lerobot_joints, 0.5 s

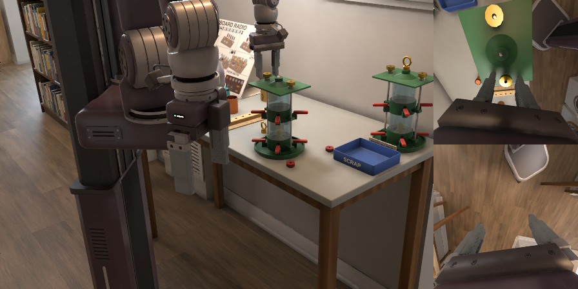R joints 58 -14 34 122 1 38 -38, 190 -393 331, 0 0 -100, 34 94 0, 94. L joints 53 8 34 119 0 20 61, 225 411 242, 0 0 -100, -91 -41 0, 42. Torso joints 813. Base. Camera 345 -1055 686, -18 89 -42, 98 17 -6
{"right_j1.pos": 58.0, "right_j2.pos": -13.8, "right_j3.pos": 34.3, "right_j4.pos": 121.9, "right_j5.pos": 0.5, "right_j6.pos": 37.7, "right_j7.pos": -38.3, "right_grip.pos": 100, "left_j1.pos": 53.4, "left_j2.pos": 8.0, "left_j3.pos": 33.7, "left_j4.pos": 118.8, "left_j5.pos": 0.2, "left_j6.pos": 19.5, "left_j7.pos": 60.8, "left_grip.pos": 45, "t1.pos": 813.4, "forward.pos": 0.0, "left.pos": 0.0, "turn_left.pos": 0.0}

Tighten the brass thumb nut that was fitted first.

{"right_j1.pos": 58.0, "right_j2.pos": -13.8, "right_j3.pos": 34.3, "right_j4.pos": 121.9, "right_j5.pos": 0.5, "right_j6.pos": 37.7, "right_j7.pos": -38.3, "right_grip.pos": 100, "left_j1.pos": 53.5, "left_j2.pos": 8.2, "left_j3.pos": 33.8, "left_j4.pos": 118.7, "left_j5.pos": 0.2, "left_j6.pos": 19.3, "left_j7.pos": 60.8, "left_grip.pos": 14, "t1.pos": 813.4, "forward.pos": 0.0, "left.pos": -0.1, "turn_left.pos": 0.0}
